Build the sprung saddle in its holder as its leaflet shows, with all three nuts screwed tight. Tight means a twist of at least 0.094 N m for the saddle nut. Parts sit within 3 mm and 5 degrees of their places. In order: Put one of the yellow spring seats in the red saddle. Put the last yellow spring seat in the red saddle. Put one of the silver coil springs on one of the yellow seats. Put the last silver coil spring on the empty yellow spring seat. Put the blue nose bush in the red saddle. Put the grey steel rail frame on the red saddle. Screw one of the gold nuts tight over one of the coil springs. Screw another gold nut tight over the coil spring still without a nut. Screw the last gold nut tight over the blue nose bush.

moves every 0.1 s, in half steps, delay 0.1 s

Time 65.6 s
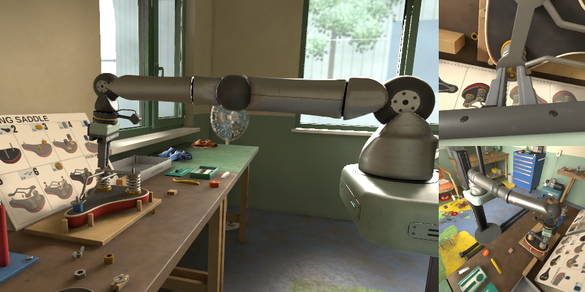C508 R414548454490599504493503400013e510492439

R500500500488608504500
R500500500486608505500
R499500498489608505500
R500500500489608505500
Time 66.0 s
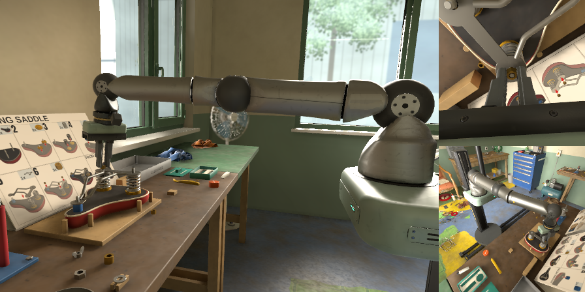C508 R414548454490599504423495437013e510492439

R499500498488608504500
R497500499486608505500
R498500501489610505500
R498498501489608505500
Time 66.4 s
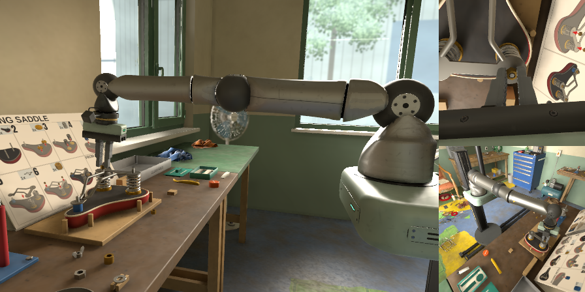C508 R414549454490599504402490515013e509492437

R500498500489598505500e502504511
R500498500491586504500
R500498500492564503500
R500500500497542502500
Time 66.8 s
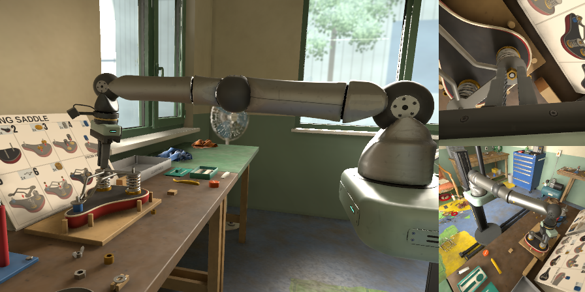C508 R414548454489599503438491578013e510492438

R500500500498520501500
hold
hold
hold
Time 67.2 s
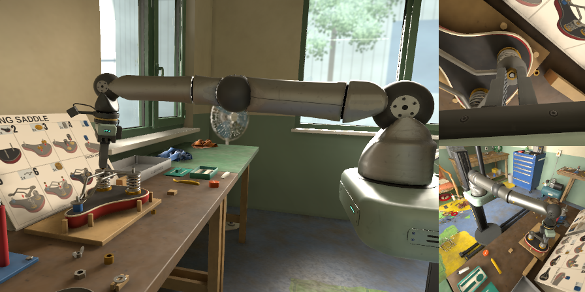C508 R414548454489599503454492589013e510492438

hold
hold
R499500498
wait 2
R499500498500502500514
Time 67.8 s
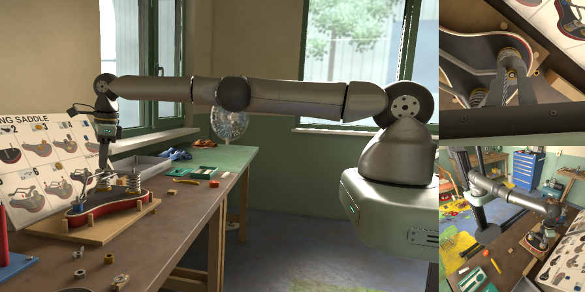C508 R414548454489599503454492589013e510492438

R499500498500502500506
R500500500
hold
R501500502502492499500
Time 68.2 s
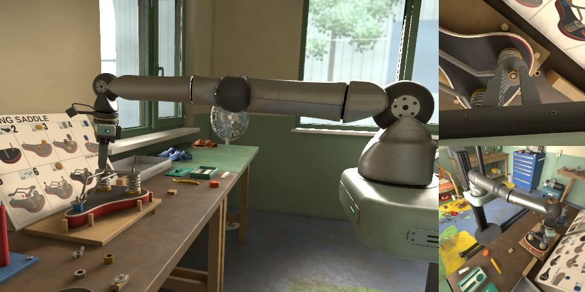C508 R414548454489599503455492589019e509492437

R500498500506454498500
R500498500511412498500
R501498502511394498500
R500498500509392496500
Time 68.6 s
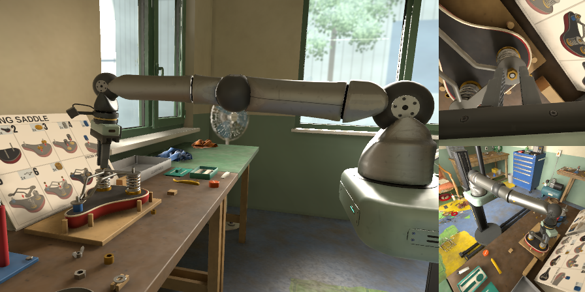C508 R414548454489599504427489568019e510492438

R499498498511392495500
R499500498512392496500
R500500500512392496500
R501500502512390496500
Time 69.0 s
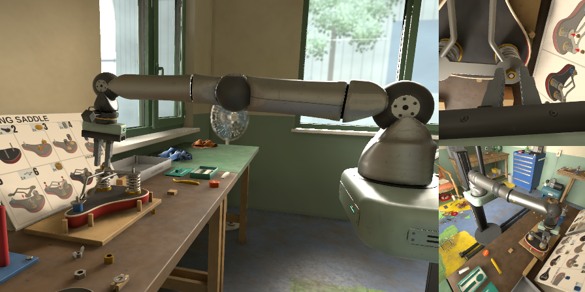C508 R414548454489599504401490492019e510492438

R499500498512390496500e499508503
R501500502511392495500
R500502500511392495500
R501500497512392496500
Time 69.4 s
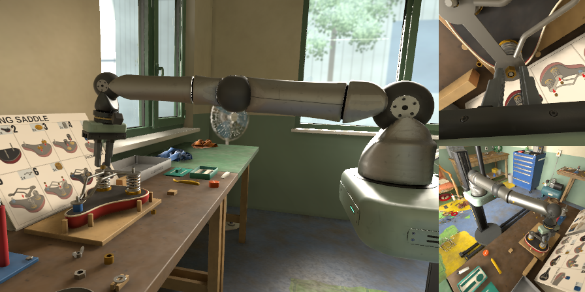C508 R414548454489599503439496421019e510492438

R501498502512392496500
R501500502512392496500
R501500497512392496500
R501500502512392496500
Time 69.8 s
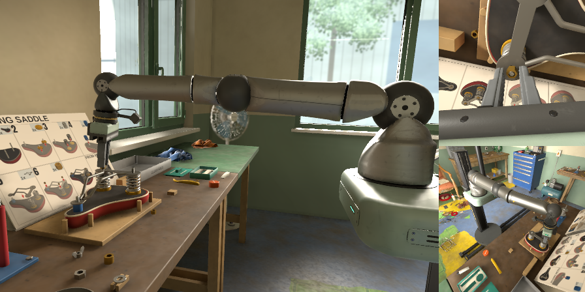C508 R414548454489599503517505402019e510492438

R500500500511392498500
R499500498511392498500
R499498503512392496500e495510493
R498500501512392496500
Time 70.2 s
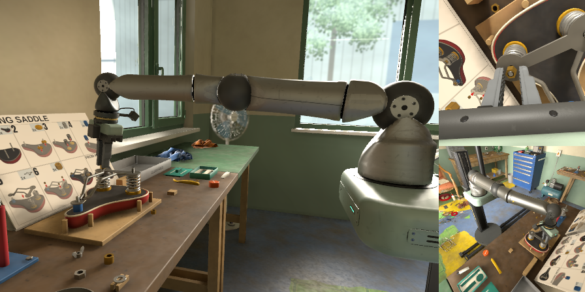C508 R414548454489599503583511446019e510491440

R500502500512390496500
R500498500513392498500
R500500500512396496500
R500502500511402498500
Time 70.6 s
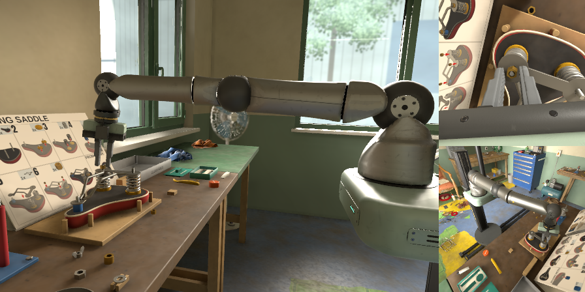C508 R414548454489599503596510526019e510492439

R499502498509410499500
R501500502509424499500
R499502498506456498500
R500502500502486499500
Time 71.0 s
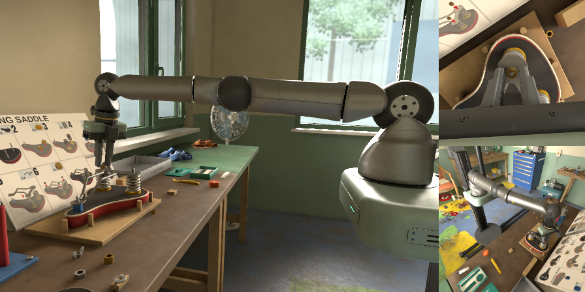C508 R414548454489599503559504581019e510492440

hold
R500500500500500500497
R500500500500500500496
R500500500500500500497
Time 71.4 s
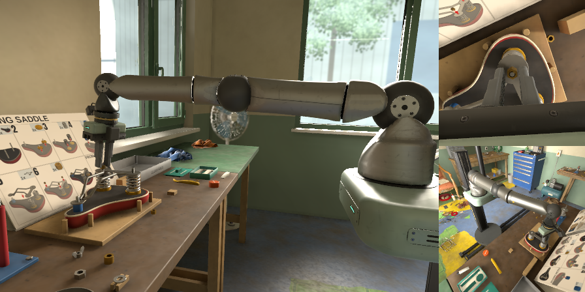C508 R414548454489599503554504584016e510492439

hold
R500500500500500500497
hold
R500500500498508501500
R500500500494546502496
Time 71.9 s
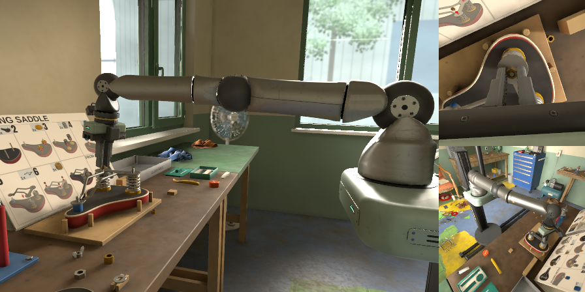C508 R414548454489599503553504584013e510492439

R500500500489586502508
R500500500488606504500e498506501
R500500500488608504500
R500500500487608502500
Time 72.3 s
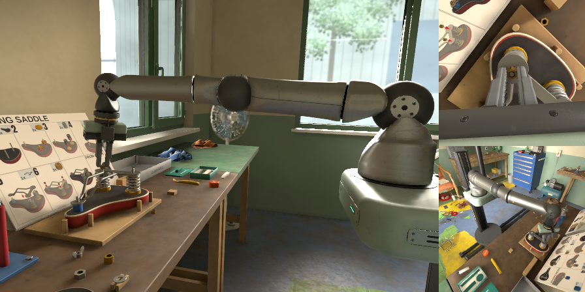C508 R414548454489599503590509544013e510492440

R500500500487608502500
R500500500488608504500
R500500500488610504500
R500500500487608502500
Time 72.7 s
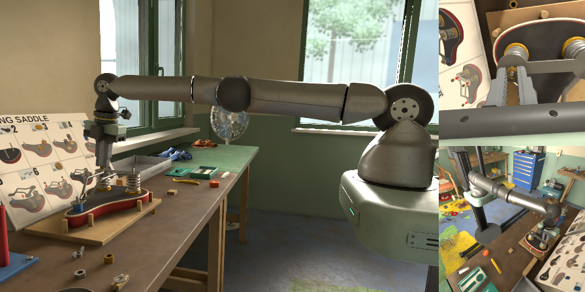C508 R414548454489599503592512463013e510492439

R502500499487608502500e497504502
R502500499489608502500
R500500500488608504500
R500500500488608504500
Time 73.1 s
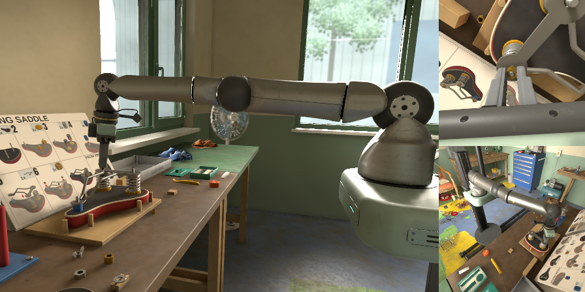C508 R414548454489599503535507407013e510492439

R500500500487610502500
R502500499487610502500
R502500499488608504500
R500500500488608504500e505504507
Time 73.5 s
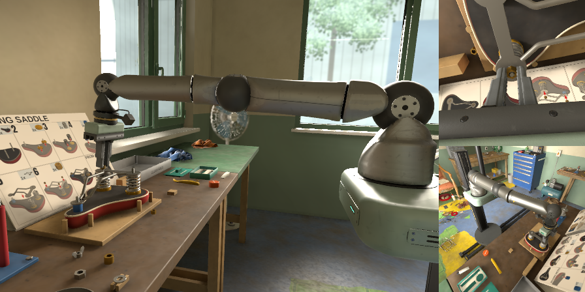C508 R414548454489599503455498411013e510492438

R500500500488608504500
R499500498486608505500
R500500500486608505500
R500500500488608504500
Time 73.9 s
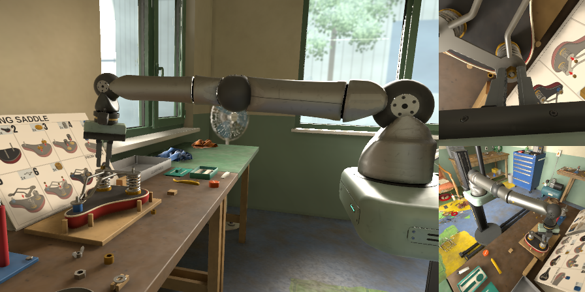C508 R414548454489599503404490473013e510492440

R499500498488608504500
R499500498488604504500
R499500498488598504500
R500500500489590502500e500506500
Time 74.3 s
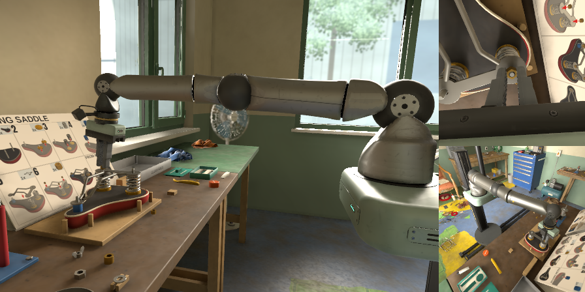C508 R414548454489599503415489552013e510491440

R500500500491576501500
R500500500494546502500
hold
hold
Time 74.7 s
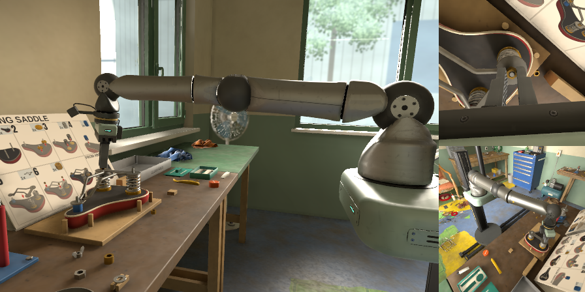C508 R414548454489599503454493589013e510492440

hold
R498500501500500500515
R498500501500500500506
hold
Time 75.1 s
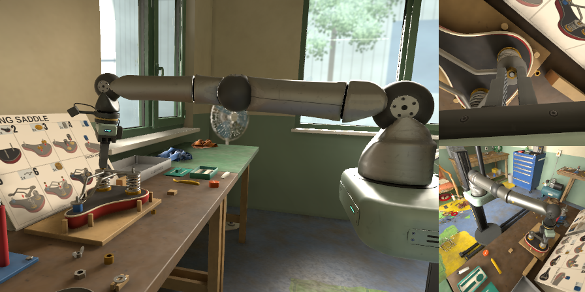C508 R414548454489599502455493589013e510492439

R500500500
hold
hold
R500500500504476499500
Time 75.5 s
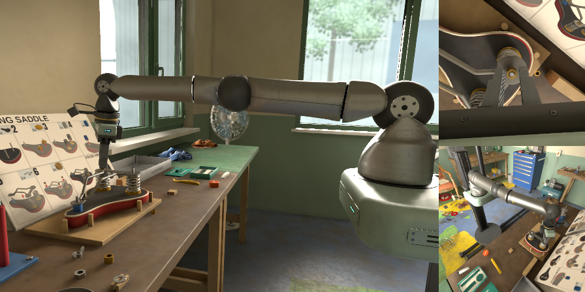C508 R414548454489599502455493589019e510492439

R500498500509432499500
R500498500511400498500
R500498500512392496500
R500500500512392496500
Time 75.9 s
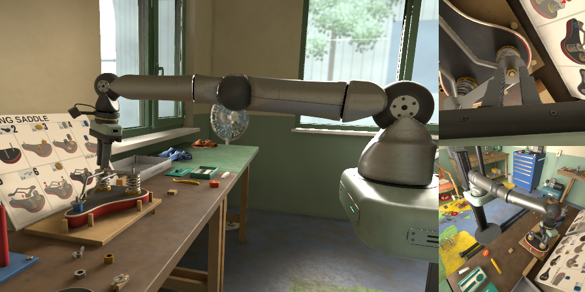C508 R414548454489599503421489560019e510491440

R500500500512392496500
R500500500512392496500
R500500500512390496500e503506501
R500500500512390496500
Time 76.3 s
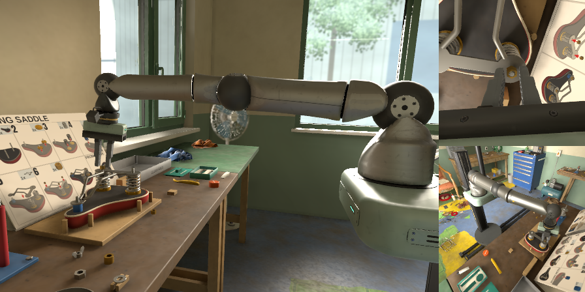C508 R414548454489599503402490482019e510491439

R500500500512392496500
R501500497512392496500
R500500500512392496500
R500500500512392496500
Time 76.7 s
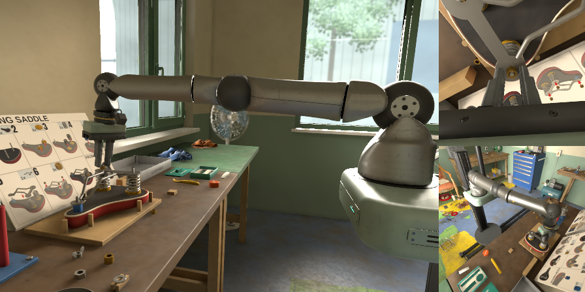C508 R414548454489599503447496415019e510492439

R500500500512392496500
R501500502512392499500e503506508
R500500500512390499500
R500498500512392496500
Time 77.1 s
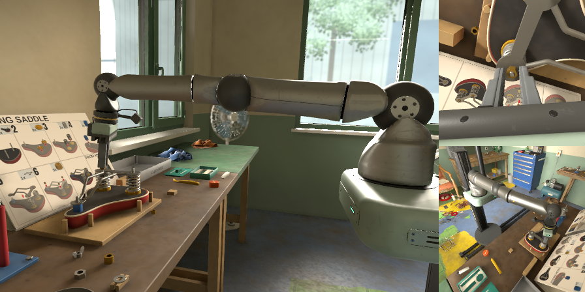C508 R414548454489599503526505404019e510492439

R500498500512392496500
R499504498512392496500
R501500504513392498500
R499500498513390498500e502498513
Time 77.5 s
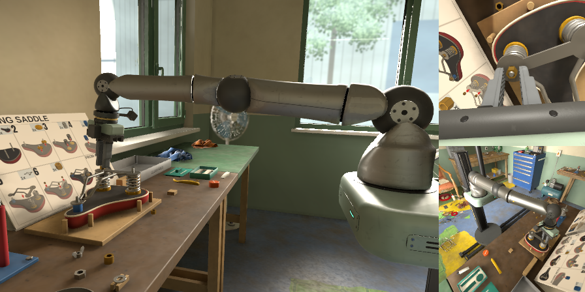C508 R414548454489599502588511455019e510493438

R501500502512390496500
R500502500512394496500
R499502498512398496500
R500500500511406498500
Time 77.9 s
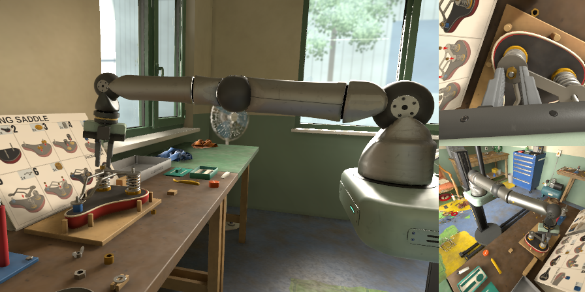C508 R414548454489599503593509535019e510492439

R499502498509416499500
R499502503507440500500
R500500500503472501500
hold
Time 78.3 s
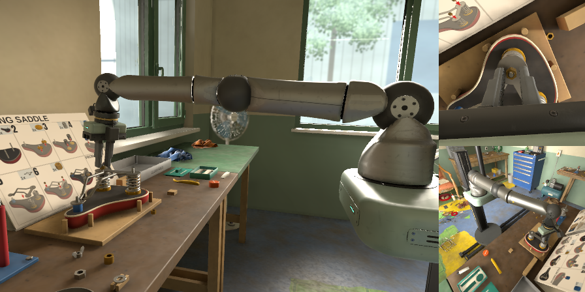C508 R414549454489599503556504583019e510492439

hold
R499500498500502500497
R500500500500502500496
R500500500500500500497
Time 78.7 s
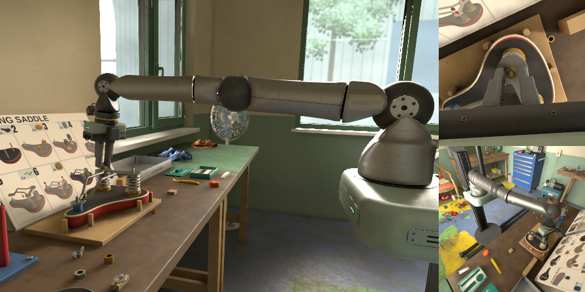C508 R414548454488599503554504584016e510492440

hold
R500500500500500500497
hold
R500500500497524499500
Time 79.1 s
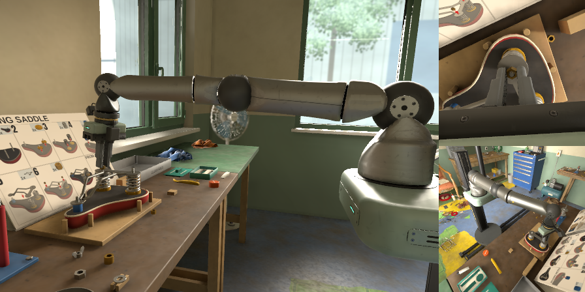C508 R414548454489599503554504584013e511492440

R500500500493568500496
R500500500489598502508e501504502
R500500500488608504500
R500500500486608505500
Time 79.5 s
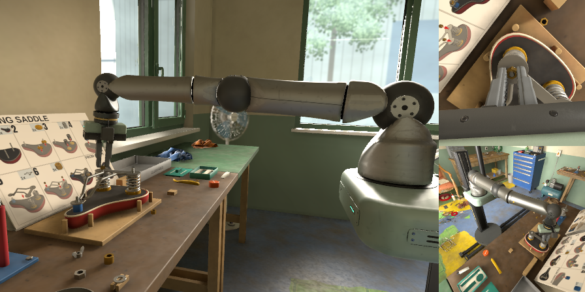C508 R414548454489599503589509544013e510492439

R500500500488608504500
R500500500488608504500
R500500500487610502500
R500500500487608502500e497510492
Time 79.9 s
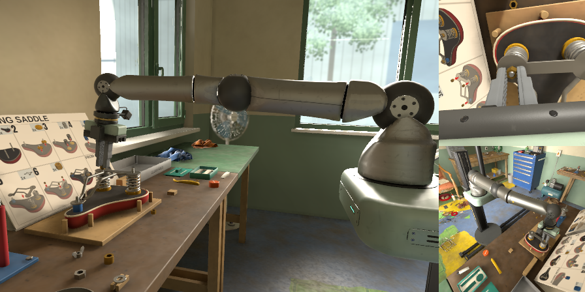C508 R414548454488599503592512463013e510492440

R500500500489608502500
R500502500488608504500
R500502500488610504500
R500502500487608502500
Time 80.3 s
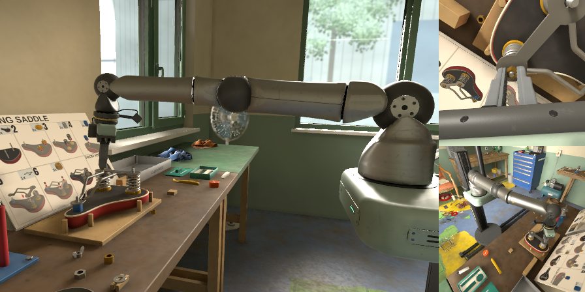C508 R414548454489599503535507407013e510493440

R500500500487608502500
R500500500488608504500
R500500500488608504500
R500500500488610504500
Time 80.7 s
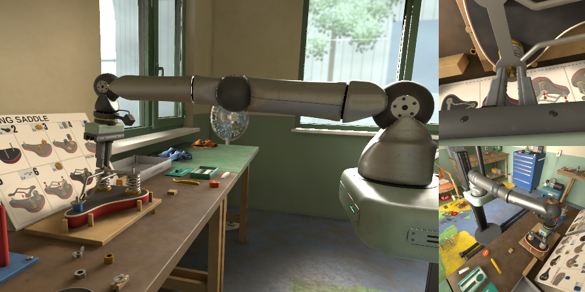C508 R414549454489599503455498411013e510492439

R500500500488610504500e502504506
R500500500488608504500
R500500500486608505500
R500500500488608504500
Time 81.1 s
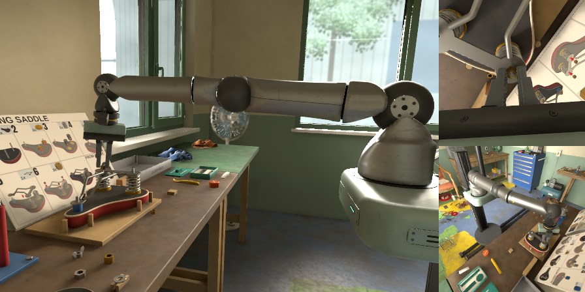C508 R414549454489599503404490473013e510492439

R500500500488608504500
R500500500488608504500
R500500500488602504500
R500500500489594502500
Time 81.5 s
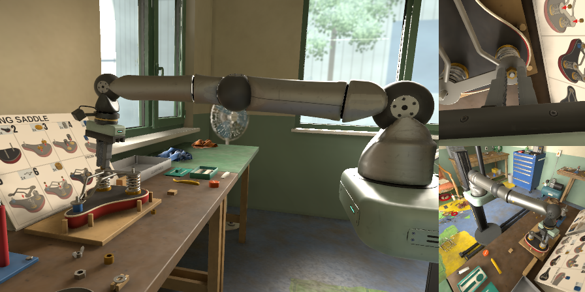C508 R414549454489599503415489552013e510492439

R500500500489584502500e498506501
R500500500494560502500
R500500500497528502500
hold
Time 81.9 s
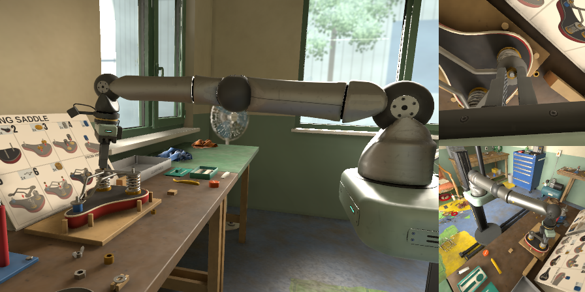C508 R414549454489599503454492588013e510492439

hold
hold
R500500500499500498514
R500500500500500500506
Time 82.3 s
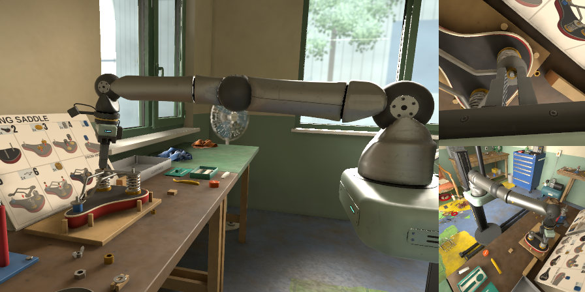C508 R414549454488599502455493589013e511492441

hold
R501500502500500500497
R499500498503474498500
R499498498508432497497
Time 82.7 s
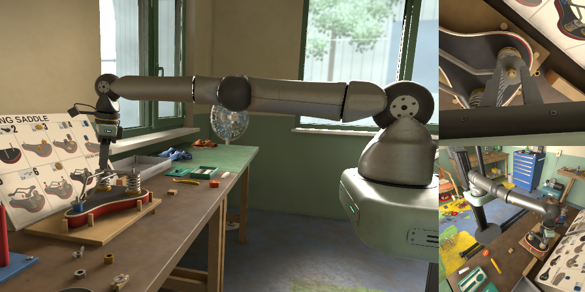C508 R414549454489599502452492588022e511492440

R500498500511402498500
R500498500512392496500
R500500500512392496500
R500500500512392496500
